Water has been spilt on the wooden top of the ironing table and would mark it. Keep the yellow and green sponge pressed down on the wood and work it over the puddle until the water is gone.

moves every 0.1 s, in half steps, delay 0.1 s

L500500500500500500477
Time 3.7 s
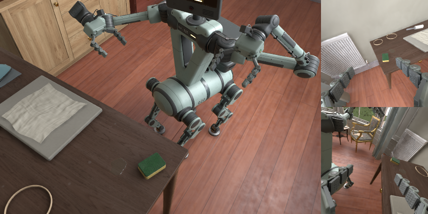C549 R457671483571546446443490418116e429697580 L561646413441547434428505569116e660673461

L494506497501500499500
L484518491504502496500
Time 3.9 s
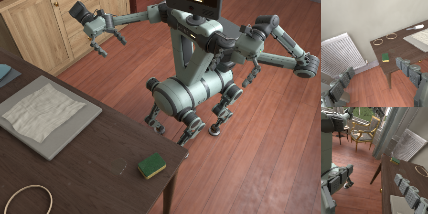C549 R457671483571546446443490418116e429697580 L560646413441548435428505569116e660673461

L466538477508504491500
L446560464514504488500
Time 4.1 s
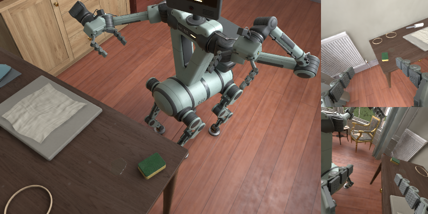C549 R457671483571546446443490418116e429697580 L557650410442551437429506570112e659671458

L434572459515504487500
L432572456516504485500
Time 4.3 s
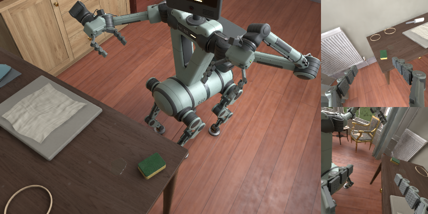C549 R457671483571546446443490418116e429697580 L549658405444558441430505572093e655669452

L432572456516506485500
L430572455515506484500
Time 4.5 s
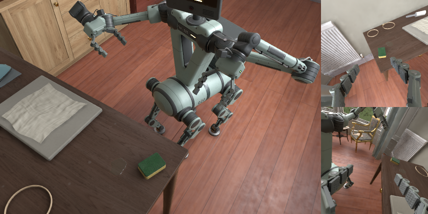C549 R457671483570546446443490418116e429697580 L542666400446565447432504573093e648668443

L430570455515504484500
L429568456516504485500
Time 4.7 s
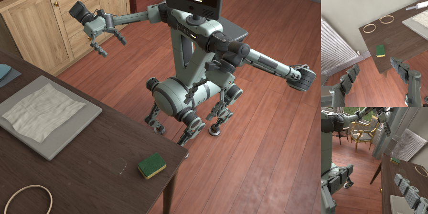C549 R457671483570546446443490418116e429697580 L534674395450572452434504575093e639672432

L429568456515506487500
L430570455514506485500e402556438
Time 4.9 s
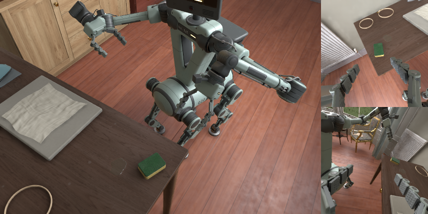C549 R457671483570546446443490418116e429697580 L524684389454579460437502577093e628678424

L430570455514504485500e397550449
L432570456514504485500e401542461
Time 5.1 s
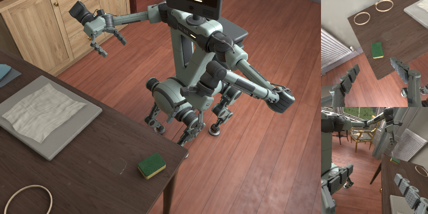C549 R457671483570546446443490418116e429697580 L518690385457583464438502578093e616684418

L434572459514504485500e412536471
L440574462512504487500
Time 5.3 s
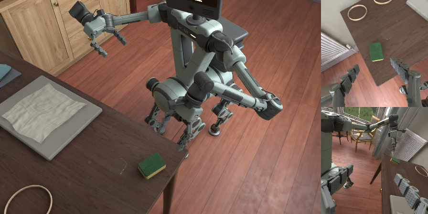C549 R457671483570546446443490418116e429697580 L511698381461587470439501579093e606689414

L455562469508504488500
L474542481505502491500
